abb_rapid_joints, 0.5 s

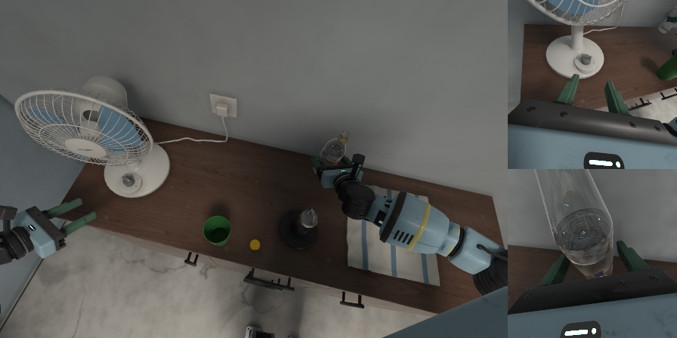R joints 112 7 -107 75 -160 47 -91, 704 59 74, 83 29 -47, 33 -94 1, 86. L joints 118 113 -106 80 -23 54 91, 353 688 118, 79 -34 -51, -41 -91 -2, 48. Torso joints 386. Camera 271 248 745, 44 5 -89, 22 -97 6
T_ROB_R: MoveAbsJ [112.0,6.7,-106.7,74.6,-160.3,46.7,-91.3], vmax, fine, tool0;
T_ROB_R: g_MoveTo 86.0;
T_ROB_L: MoveAbsJ [118.1,113.4,-106.1,79.6,-23.5,54.4,90.5], vmax, fine, tool0;
T_ROB_L: g_MoveTo 48.4;
Set_torso [385.7];

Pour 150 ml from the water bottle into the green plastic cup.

T_ROB_R: g_MoveTo 25.6;
T_ROB_L: MoveAbsJ [118.2,113.4,-106.2,79.6,-23.4,54.5,90.5], vmax, fine, tool0;
